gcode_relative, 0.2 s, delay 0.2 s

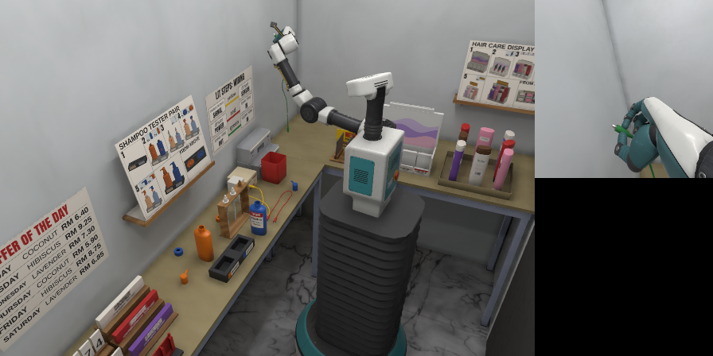R 662 -416 649, 82 -32 -47, -12 -90 41, 0, tips 19 36 106, 20 57 108, 6 45 63, -10 43 55, -22 42 51. Base. Camera -446 1350 1264, 46 -68 -57, -84 -54 -4

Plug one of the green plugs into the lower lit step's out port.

G91 G1 X-1.1 Y-8.8 Z-34.7 A-2.7 B0.7 C2.9 S0.0
